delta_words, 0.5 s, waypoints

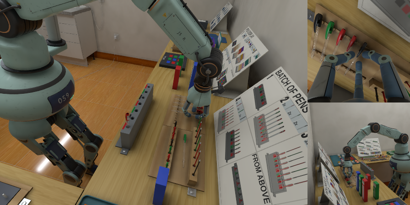R 198 457 510, 4 99 17, -24 17 -95, 22, tips 0 -19 147, 16 9 147, -16 10 146. Base. Camera 1270, 4 62 78, 100 -6 0

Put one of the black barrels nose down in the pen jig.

R down 8 tipaway 0 close 8t500505500i495498500m504498500
